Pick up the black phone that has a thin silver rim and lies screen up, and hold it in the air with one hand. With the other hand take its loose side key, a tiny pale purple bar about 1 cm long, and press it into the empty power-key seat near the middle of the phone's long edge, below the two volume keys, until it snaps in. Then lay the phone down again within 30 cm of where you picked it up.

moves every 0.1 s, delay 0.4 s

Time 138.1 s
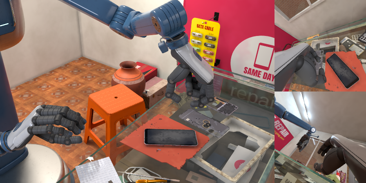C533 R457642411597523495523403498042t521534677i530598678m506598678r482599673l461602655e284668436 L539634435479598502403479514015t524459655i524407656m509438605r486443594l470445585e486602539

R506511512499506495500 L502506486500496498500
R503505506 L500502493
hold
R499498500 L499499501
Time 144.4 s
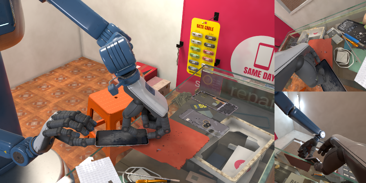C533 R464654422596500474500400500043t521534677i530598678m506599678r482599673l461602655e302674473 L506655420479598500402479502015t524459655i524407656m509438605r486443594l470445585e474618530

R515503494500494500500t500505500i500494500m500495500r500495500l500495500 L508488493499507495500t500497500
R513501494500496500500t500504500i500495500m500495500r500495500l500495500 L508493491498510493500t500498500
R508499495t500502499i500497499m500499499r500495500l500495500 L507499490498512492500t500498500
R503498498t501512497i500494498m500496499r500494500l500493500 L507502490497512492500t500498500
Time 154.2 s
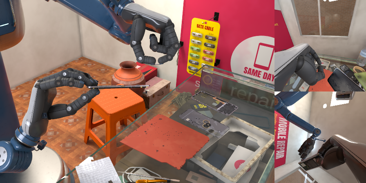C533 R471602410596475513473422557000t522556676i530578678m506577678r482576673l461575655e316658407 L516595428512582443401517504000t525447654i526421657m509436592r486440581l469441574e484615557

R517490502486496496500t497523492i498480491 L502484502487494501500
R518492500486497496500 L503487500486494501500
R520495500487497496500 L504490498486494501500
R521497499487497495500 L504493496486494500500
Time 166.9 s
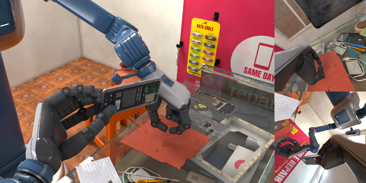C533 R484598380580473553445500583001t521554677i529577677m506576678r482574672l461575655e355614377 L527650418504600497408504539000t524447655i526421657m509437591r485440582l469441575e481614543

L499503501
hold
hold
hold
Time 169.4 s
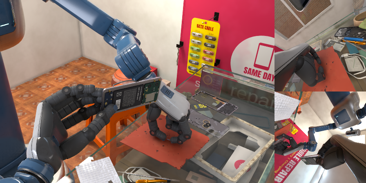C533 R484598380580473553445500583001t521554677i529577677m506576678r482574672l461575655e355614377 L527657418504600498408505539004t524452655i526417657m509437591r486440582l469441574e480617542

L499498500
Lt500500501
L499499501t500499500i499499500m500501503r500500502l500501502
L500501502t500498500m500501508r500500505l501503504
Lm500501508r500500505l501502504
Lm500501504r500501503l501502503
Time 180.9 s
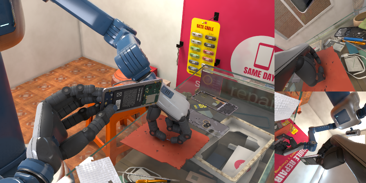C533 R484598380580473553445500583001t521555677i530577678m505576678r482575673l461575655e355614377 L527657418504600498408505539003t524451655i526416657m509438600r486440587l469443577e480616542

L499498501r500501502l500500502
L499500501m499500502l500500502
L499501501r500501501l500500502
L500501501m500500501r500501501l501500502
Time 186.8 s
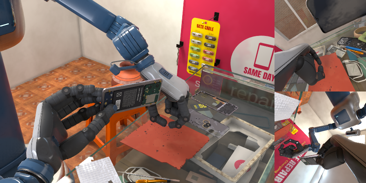C533 R484598380580473553445500583000t522555677i530577678m505576678r482575673l461575655e355614377 L525643419505599485408511537000t525447655i526421657m509437591r486440582l469441574e482614548

R499498502 L494477514485490501500e494512515
R502498506 L493478514485491500500e492513514
R506498511 L492479513485491500500e491514511
R511498517 L493479512484491501500
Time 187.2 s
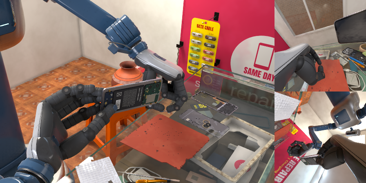C533 R484598380580473553445501583000t522555677i530577678m505576678r482575673l461575655e355613377 L523632424509593464403517520000t525447655i526421657m509437591r486440582l469441574e480621557

R514498520 L494480511484491501500
R515498521 L494480510485491501500
R514499522 L494480509485491501500
R514499521 L495480508484491501500e487515499
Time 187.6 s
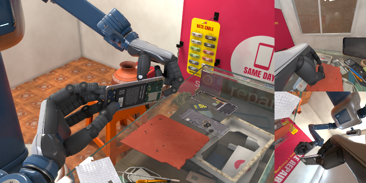C533 R486598383580474554445501583000t522555677i530577678m505576678r482575673l461575655e356614377 L521622428515582445402520502000t525447655i526421657m509437591r486440582l469441574e477626564

R514499522 L496480507484491501500e487514497
R515498522 L497480505484490501500e487514493
R514498522 L498480504484490501500
R514498521 L500480501484491501500
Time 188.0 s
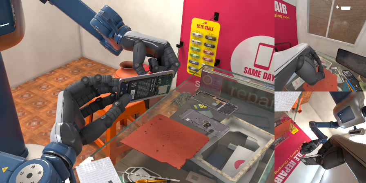C533 R493598392580474553445500583000t522555677i530577678m505576678r482575673l461575655e360615380 L519613431523567430403517485000t525447655i526421657m509437591r486440582l469441574e472633567

R514499521 L501480499484491501500
R514499521 L502480497484491500500
R514498521t499526490i499484494r501497499 L502480495484491500500e486510478
R511498517 L503480494484491501500e486508475
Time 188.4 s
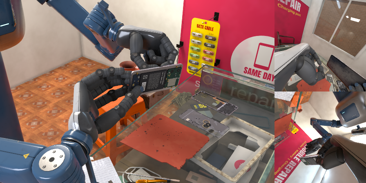C533 R499598402580474554445500583000t522555677i530577678m505576678r482575673l461575655e364616384 L519603433532550419406510468000t525447655i526421657m509437591r486440582l469441574e466639566

R507498512 L504480492484491501500e485507471
R502498506 L505481490484491501500e485506470
R499498502 L504481490484491501500e486505470
L503484492487492500500
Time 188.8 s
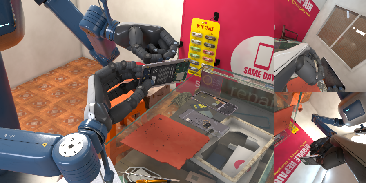C533 R506598410580473553445500583001t521555677i530577678m505576678r482575673l461575655e369617388 L521594431542530415411500455000t525447655i526421657m509437591r486440582l469441574e460645558

L503490494490494500500
L504499493
L504507491
L502508493
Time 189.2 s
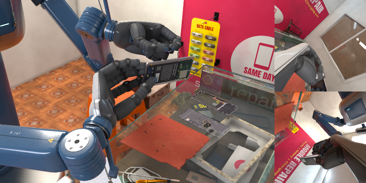C533 R508598413580474553445500583001t522555677i530577678m505576678r482575673l461575655e370617389 L524586427552513415416488447000t525447655i526421657m509437591r486440582l469441574e454647546

L501506496t499497498i501504497
L500503499
hold
hold
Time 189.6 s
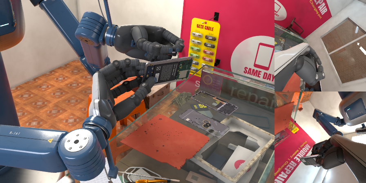C533 R508598412580474553445500583001t522555677i530577678m505576678r482575673l461575655e370617389 L526585423556506417419483444000t525447655i526421657m509437591r486440582l469441574e451648540

hold
L499499501
hold
L499499501500503502500
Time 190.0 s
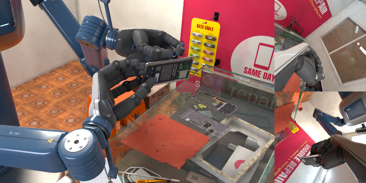C533 R507598412580474553445500583001t522555677i530577678m505576678r482575673l461575655e370617389 L527587422556506417419484444000t523448655i526422656m509437591r486440582l469441574e450648540

L500500501500506505500e507496505
L500501502500507506500
L500501502500506505500
L499500502500504503500
L499499501t502496498i500503499
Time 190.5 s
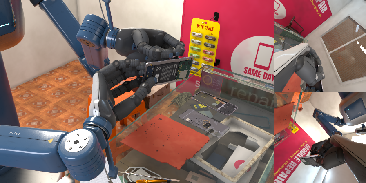C533 R508598412580474553445500583001t522555677i530577678m505576678r482575673l461575655e370617389 L527587422554506416418482445000t523448655i526422656m509437591r486440582l469441574e450648541

hold
hold
hold
hold
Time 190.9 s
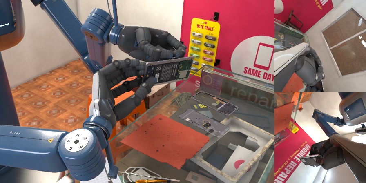C533 R508598412580474553445500583001t522555677i530577678m505576678r482575673l461575655e370617389 L527588422547510412415476452000t523448655i526422656m509437591r486440582l469441574e452648543

hold
hold
L498498500
hold
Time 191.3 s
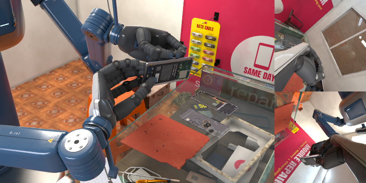C533 R508598412580474553445500583001t522555677i530577678m505576678r482575673l461575655e370617389 L527588422547510412415476452000t524447655i526421656m509437591r486440582l469441574e452648543

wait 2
L499499501501499498500
L498499501502498496500
L498499501503497495500
L499499501503497496500
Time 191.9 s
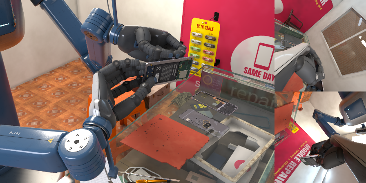C533 R508598412580474553445500583001t522555677i530577678m505576678r482575673l461575655e370617389 L526588422547510412415476452000t524447655i526421656m509437591r486440582l469441574e452648543

Ri498483493m501495498 L499499501
L498499501500500499500
hold
L499498501
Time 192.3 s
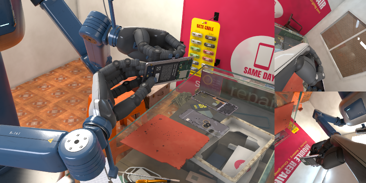C533 R508598412580474553445500583001t522555677i530577678m505576678r482575673l461575655e370617389 L526588422550511414416483449000t524447655i526421656m509437591r486440582l469441574e452648543

hold
hold
L499499501500499500500
hold
L499499501
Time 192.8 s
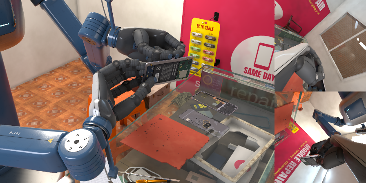C533 R507598412580473553445500583001t521555677i529577678m506577678r482575673l461575655e370617389 L526588422550511414416484448000t524447654i526421656m509437591r486440582l469441574e452648543

hold
hold
hold
L499499501
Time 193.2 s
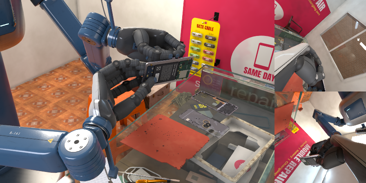C533 R508598412580473553445500583001t521555677i529577678m506577678r482575673l461575655e370617389 L526588422551511415416484448000t524447654i526421656m509437591r486440582l469441574e452648543

hold
hold
L499499501
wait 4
L499499502
Le504497501
hold
L499499501
hold
hold
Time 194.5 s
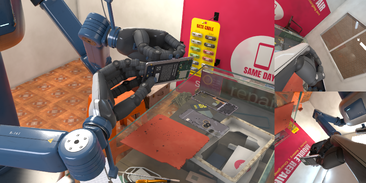C533 R508598412580474553445500583001t521555677i529577678m506577678r482575673l461575655e370617389 L527589422551511415416484448000t524447655i526421656m509437591r486440582l469441574e452648543

hold
L499499501
hold
hold
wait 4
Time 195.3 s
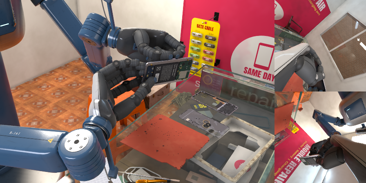C533 R508598412580474553445500583001t521555677i529577678m506577679r482575673l461575655e370617389 L527589422551511415416484448000t524447655i526421656m509437591r486440582l469441574e453647544

L499499500
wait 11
L499498501
hold
hold
hold
hold
hold
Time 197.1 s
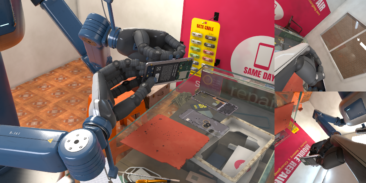C533 R508598412580474553445500583001t521555677i529577678m506577679r482575673l461575655e370617389 L527589422551511415416484448000t524447654i526421656m509437591r486440582l469441574e453647544

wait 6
L499498500
hold
hold
hold
hold
L500499501
hold
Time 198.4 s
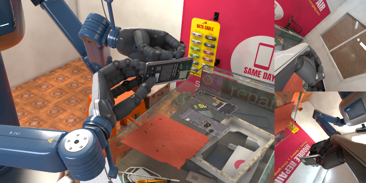C533 R508598412580474553445500583001t521555677i529577678m506577679r482575673l461575655e370617389 L527589422551511415416484448000t524447654i526421656m509437591r486440582l469441574e453647543

hold
hold
L498498501501500499500
hold
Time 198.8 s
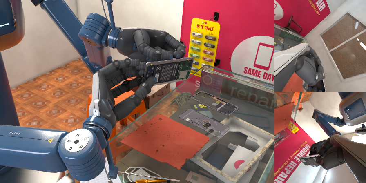C533 R508598412580474553445500583001t521555677i529577678m506577679r482575673l461575655e370617389 L527589422551511415416484448000t524447654i526421656m509437591r486440582l469441574e453647543

L499498501501500498500
L499499502t499496498
Rt500525490i500483493
hold
hold
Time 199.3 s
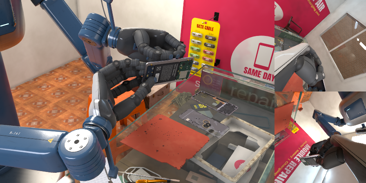C533 R508598412580474553445500583001t521555677i529577678m506577679r482575673l461575655e370617389 L527589422551511415416486448000t524447654i526421656m509437591r486440582l469441574e453647543

hold
L498498501
hold
hold
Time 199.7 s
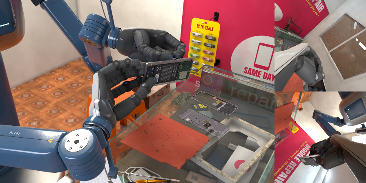C533 R508598412580474553445500583001t522555677i530577678m506577679r482575673l461575655e370617389 L527589422551511415416487448000t523447654i526421656m509437591r486440582l469441574e453647544

hold
L499499501
hold
hold
L499499501499500501500
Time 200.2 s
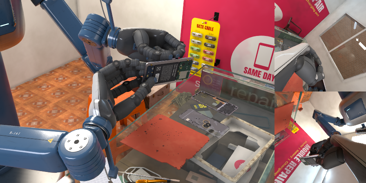C533 R507598412580474553445500583001t522555677i530577678m506577679r482575673l461575655e370617389 L527589422551511415416487448000t523447654i526421656m509437591r486440582l469441574e453647544

L499499501498500502500
L499499501498500503500
L499499501499499503500
hold
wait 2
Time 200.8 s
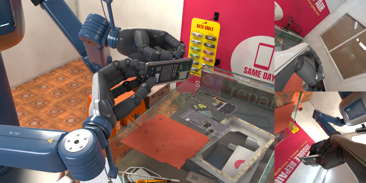C533 R508598412580474553445500583001t522555677i530577678m506577679r482575673l461575655e370617389 L527589422551511415416485448000t523447654i526421656m509437591r486440582l469441574e452648544

hold
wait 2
L499498500
L499498500499500500500t502496499
hold
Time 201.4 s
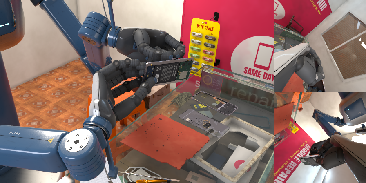C533 R508598412580474553445500583001t522555677i530577678m506577679r482575673l461575655e370617389 L527589422552511415417482447000t523447654i526421656m509437591r486440582l469441574e452648542

hold
hold
hold
hold
hold
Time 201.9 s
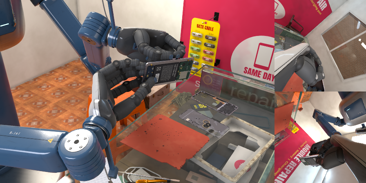C533 R508598412580474553445500583001t522555677i530577678m506577679r482575673l461575655e370617389 L527589422552511415417482447000t524447655i526421656m509437591r486440582l469441574e452648542

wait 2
L500498501502502501500
L500498501505503502500
L500497501506503502500
L500497501507504502500
L500497501508505502500e515488501
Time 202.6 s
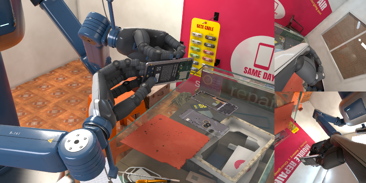C533 R508598412580474553445500583001t522555677i530577678m506577679r482575673l461575655e370617389 L527589422552510415417482447000t524447655i526421656m509437591r486440582l469441574e452648542

L499497501508504503500
hold
L499498501
hold
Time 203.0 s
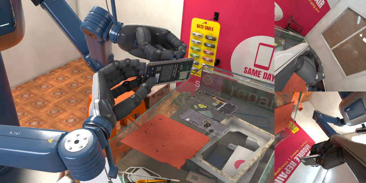C533 R508598412580474553445500583001t522555677i530577678m506577679r482575673l461575655e370617389 L527589422548518414415483449000t524447655i526421656m509437591r486440582l469441574e455645542

hold
hold
Rt501526490r500496498 L499499502
L499500502
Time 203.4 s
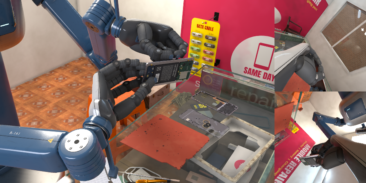C533 R508598412580474553445500583001t522555677i530577678m506577679r482575673l461575655e370617389 L527589422543526414414484452000t525447655i526421656m509437591r486440582l469441574e458642542

hold
hold
hold
hold
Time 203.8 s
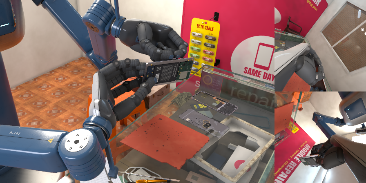C533 R508598412580474553445500583001t522555677i530577678m506576678r482575673l461575655e370617389 L527589422543526414414484452000t525447655i526421656m509437591r486440582l469441574e458642543

Lt500496498i501503499
hold
hold
hold
L498499500
